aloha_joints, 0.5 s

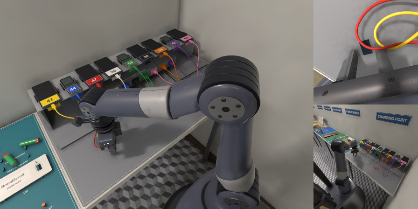R joints -30 23 85 1 72 -32, 428 211 18, -1 0 -100, 88 -48 -1, 33. Torso joints 324. Base. Camera 59 309 597, 52 -44 -73, -66 -75 -2
[-0.516, 0.400, 1.484, 0.010, 1.263, -0.560, 0.30, 0.324, 0.000, 0.000, 0.000]

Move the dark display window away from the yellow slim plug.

[-0.517, 0.414, 1.491, 0.008, 1.241, -0.558, 0.27, 0.324, 0.000, 0.000, -0.001]
